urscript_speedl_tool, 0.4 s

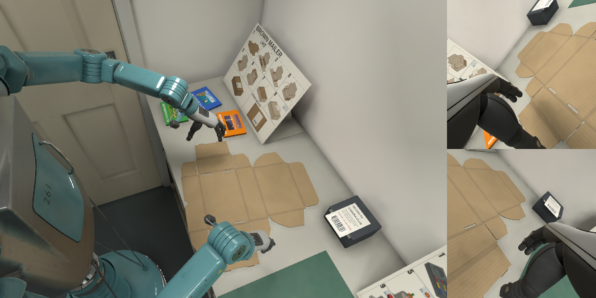R 89 829 275, -11 99 -5, 90 13 42, 68, tips 15 7 124, 21 88 126, 4 91 125. L -47 791 656, -11 99 -1, -99 -11 -12, 94, tips 15 8 124, 21 -101 125, 4 -101 125. Base. Camera 1781, 2 79 61, 100 -2 0

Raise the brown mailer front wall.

speedl(in_tool([0.058, 0.060, 0.068, 0.09, -0.01, -0.03]), a=5) # right
rq_move(69) # right
set_thumb([0.000, -0.022, 0.000]) # right
set_index([0.000, 0.013, 0.000]) # right
set_middle([0.000, 0.006, 0.000]) # right
speedl(in_tool([-0.075, -0.136, 0.136, -0.12, -0.02, 0.33]), a=5) # left
rq_move(5) # left
set_thumb([0.000, 0.000, 0.000]) # left
set_index([0.000, 0.000, 0.000]) # left
set_middle([0.000, 0.000, 0.000]) # left
set_base([0.000, 0.000, 0.000])
